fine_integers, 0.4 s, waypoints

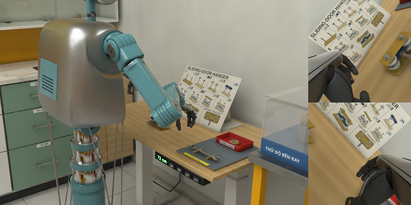R 414 -211 87, 0 -1 -100, 100 8 0, 52, tips 15 16 124, 21 82 125, 4 83 125. L 428 194 142, 0 0 -100, -94 34 0, 27, tips 16 -18 106, 17 -76 107, 6 -44 74. Base. Camera -717 -1485 749, 57 76 -31, 80 -60 0
41429,-21062,8708,21232,23101,-139,5196,1513,1589,12424,2079,8231,12530,394,8338,12516,42755,19433,14164,-18038,25712,-62,2696,1646,-1802,10617,1653,-7634,10750,637,-4363,7403,0,0,0

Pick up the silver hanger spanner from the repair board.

40587,-25042,8284,12391,28939,-110,3289,1511,2216,12324,2079,7378,12525,394,7495,12519,42742,19433,14157,-18038,25706,-49,2700,1638,-1798,10604,1618,-7696,10762,638,-4367,7374,-1,3,-1
